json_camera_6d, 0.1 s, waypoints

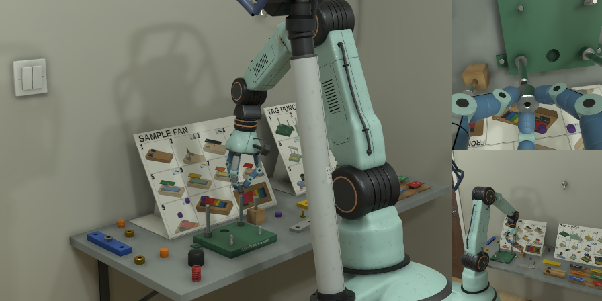R 37 88 1837, -10 97 24, -99 -6 -16, 18, tips 0 -17 146, 15 8 145, -15 8 146. Base. Camera 685, 0 -97 -25
{"arm": {"position": [0.037, 0.088, 1.837], "rotation": [0.140, 0.249, -0.958, -0.985, -0.062, -0.160], "gripper": 0.018, "thumb": [0.000, -0.017, 0.146], "index": [0.015, 0.008, 0.145], "middle": [-0.015, 0.008, 0.146]}, "base": [0.000, 0.000, 0.000]}

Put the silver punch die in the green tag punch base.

{"arm": {"position": [0.007, 0.115, 1.813], "rotation": [0.130, 0.245, -0.961, -0.986, -0.068, -0.150], "gripper": 0.003, "thumb": [0.000, -0.004, 0.139], "index": [0.000, -0.001, 0.136], "middle": [0.001, 0.000, 0.137]}, "base": [0.000, 0.000, 0.000]}
